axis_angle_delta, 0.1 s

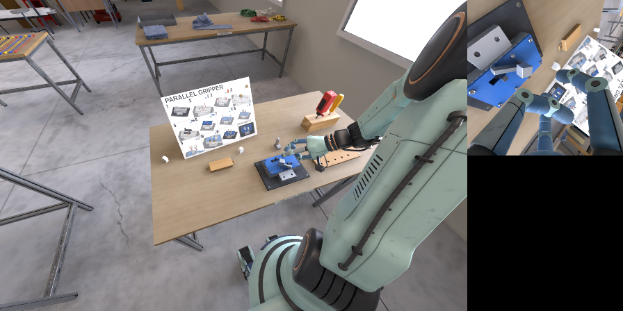R 327 -147 135, 39 61 -68, 67 31 67, 38, tips 0 28 102, 23 13 147, -23 14 146. Base. Camera 41 187 658, 55 -19 -81, -32 -95 0

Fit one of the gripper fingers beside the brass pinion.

position: -0.1 0.0 -0.3; rotation: -0.37 -0.79 0.48 5.2; gripper: 3.8; thumb: 0.0 0.0 0.0; index: 0.0 0.0 0.0; middle: 0.0 -0.1 0.0
